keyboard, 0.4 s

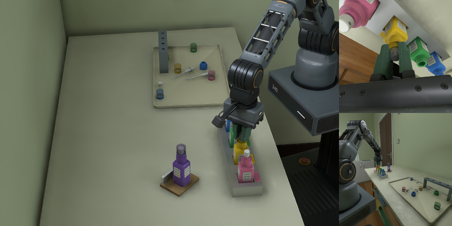R 171 954 1219, 0 100 0, -82 0 58, 13. Base. Camera 1082, -2 58 81, 100 3 0

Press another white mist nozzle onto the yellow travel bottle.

> r6 z13
